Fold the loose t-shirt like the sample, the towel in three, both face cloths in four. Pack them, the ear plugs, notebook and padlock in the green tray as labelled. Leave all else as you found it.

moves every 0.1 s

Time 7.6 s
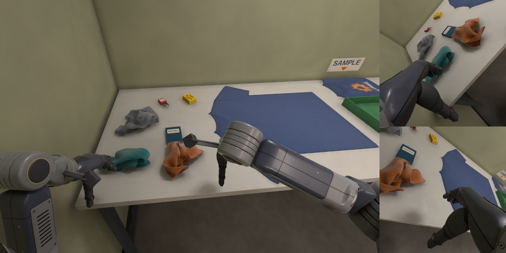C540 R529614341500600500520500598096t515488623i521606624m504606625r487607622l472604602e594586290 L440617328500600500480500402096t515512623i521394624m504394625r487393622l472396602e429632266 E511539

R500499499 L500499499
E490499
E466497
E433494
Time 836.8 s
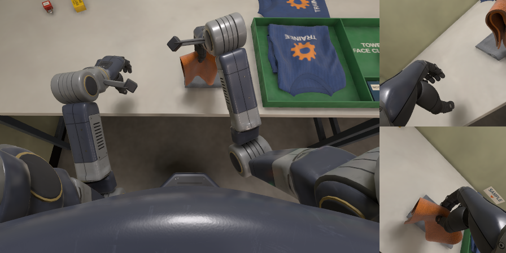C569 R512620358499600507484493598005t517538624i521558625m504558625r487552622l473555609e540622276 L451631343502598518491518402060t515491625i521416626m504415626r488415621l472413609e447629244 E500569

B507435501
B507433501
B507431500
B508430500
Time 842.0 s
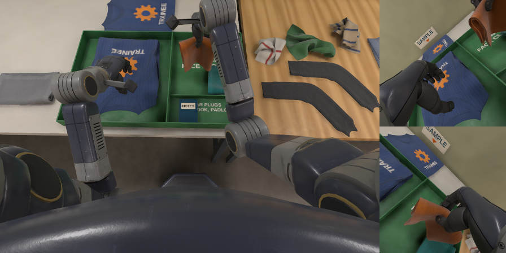C569 R511625378499600504486496599005t517538624i521558625m504558625r487552622l473555609e540616288 L451631342502598518491518402060t515491625i521416626m504415626r488415621l472413609e450629245 E500569

R499504513
R499504513500500500500
R499504513499500500500
R499503513
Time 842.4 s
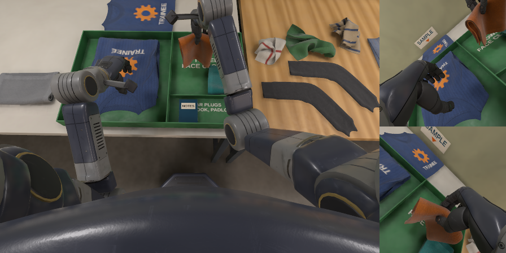C569 R510627384499600503487497599005t517538624i521558625m504558625r487552622l473555609e539613291 L451631342502598518491518402060t515491625i521416626m504415626r488415621l472413609e450629245 E500569

R499504513500501500500
R499504514
R498504515
R498504515
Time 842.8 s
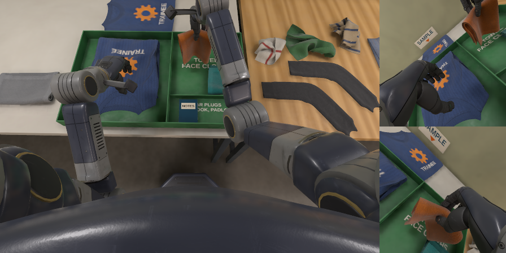C569 R509629391500600503487497599005t517538624i521558625m504558625r487552622l473555609e538609295 L451631342502598518491518402060t515491625i521416626m504415626r488415621l472413609e450629245 E500569

R499505516501501500500
R499505516
R498505515m500493497
R498506514
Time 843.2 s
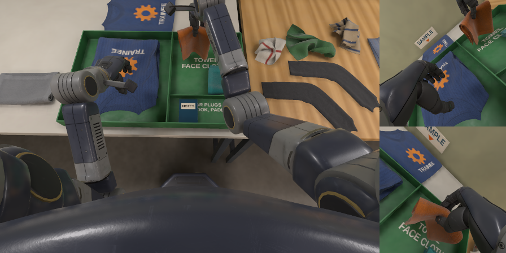C569 R509632398500600504488496599005t517537624i521558625m504558625r487552622l473555609e537605299 L451631342502598518491518402060t515491625i521416626m504415626r488415621l472413609e450629245 E500569

R498506513501500500500
R498506511
R498507507501501500500
R499507504
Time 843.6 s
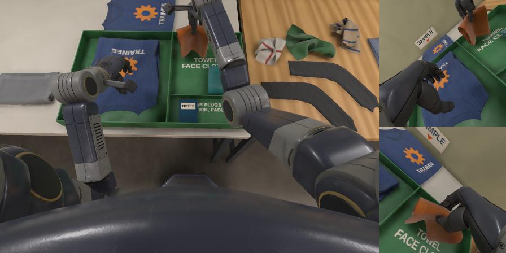C569 R508635403500600505489495599005t516538624i521558625m504558625r487552622l473555609e537602302 L451631342502598518491518402060t515491625i521416626m504415626r488415621l472413609e450629244 E500569

R499509498501500501500
R499509493502500501500
R499506494
R500501497
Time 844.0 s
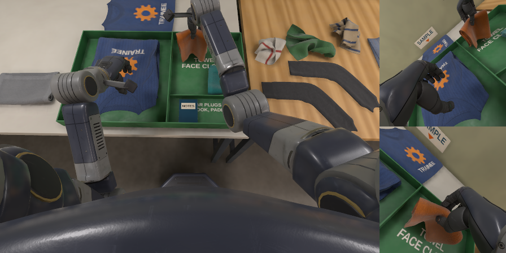C569 R507639402499600506489493599005t516538624i521558625m504558625r487552622l473555609e537604300 L451631342502598518491518402060t515491625i521416626m504415626r488415621l472413609e450629245 E500569

hold
hold
hold
R500502493501500500500
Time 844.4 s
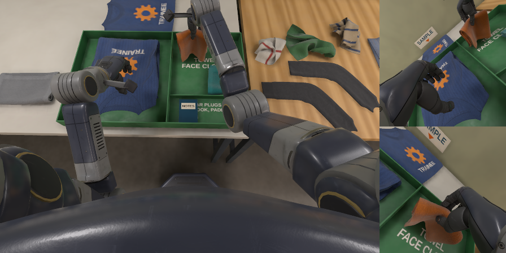C569 R507639402499600507489493599005t516538624i521558625m504558625r487552622l473555609e537604300 L451631342502598518491518402060t515491625i521416626m504415626r488415621l472413609e450629244 E500569

R499505487502500500500
R498506484503501500500
R497504484503501500500
R497503484503501501500
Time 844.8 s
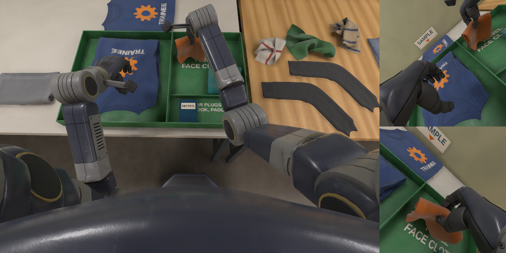C569 R506641395499599511490489599005t516538624i521558625m504558625r487552622l473555609e538611294 L451631342502598518491518402060t515491625i521416626m504415626r488415621l472413609e450629245 E500569

R498503484503501501500
R498504483504501500500
R498504483505501500500
R499505484506502501500i499484494
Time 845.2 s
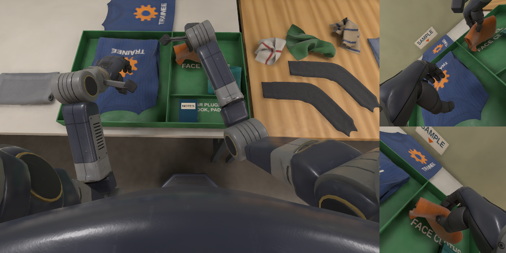C569 R505643389498598518492482598005t516538624i521558625m504558625r487552622l473555609e540617286 L451631342502598518491518402060t515491625i521416626m504415626r488415621l472413609e450629245 E500569

R499505484506503501500l500499500
R499505484506503500500
R499506485506502500500
R499507485507502500500t502527488
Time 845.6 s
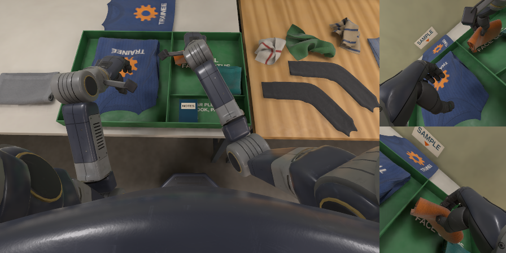C569 R504646383499596528496472596005t516538624i521558626m504558625r487552622l472554609e542622277 L451631342502598518491518402060t515491625i521416626m504415626r488415621l472413609e450629245 E500569

R500507484507502500500
R500507485508502500500
R499508485508502500500m500492497
R499509485507502501500
